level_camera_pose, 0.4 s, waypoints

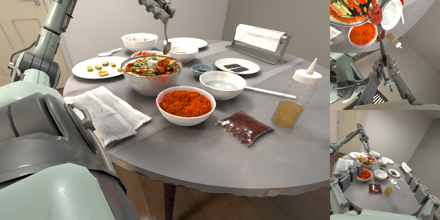R 246 -29 118, -26 7 96, 95 -15 27, 116. L 0 40 448, 72 59 -36, 67 -45 59, 9. Camera 303, 0 58 81, 100 0 0
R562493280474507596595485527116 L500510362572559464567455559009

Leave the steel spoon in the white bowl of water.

L516511357550577461586464537000
